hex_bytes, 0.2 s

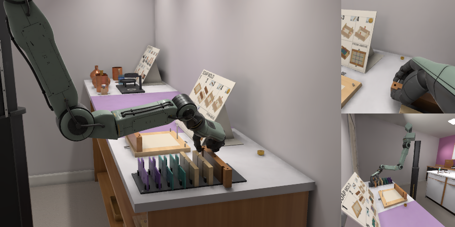R 121 496 1494, -13 87 48, 97 0 26, 21, tips 21 34 149, 31 74 150, 9 74 150, -13 51 69. Base. Camera 559, 0 24 97, 100 1 0

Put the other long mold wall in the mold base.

8297FD7A5800800800C487FF7C880A8028478038018478048007F380C800800800
